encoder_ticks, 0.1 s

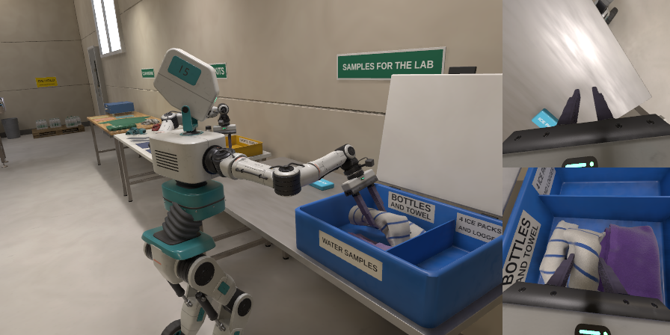R joints 112 96 -107 96 -122 90 103, 352 -702 113, 6 -49 -87, -96 21 -19, 57. L joints 111 49 -101 83 -77 97 -99, 512 317 182, 0 0 -100, -74 68 0, 30. Torso joints 300. Base. Camera -794 -1277 687, 66 70 -28, 71 -70 -7
3319,3146,831,3136,665,3076,3222,57,3317,2610,896,2996,1173,3152,918,30,300,0,0,2048

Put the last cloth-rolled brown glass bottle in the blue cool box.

3318,3146,831,3138,665,3075,3225,48,3316,2611,896,2996,1173,3151,918,30,300,0,0,2048
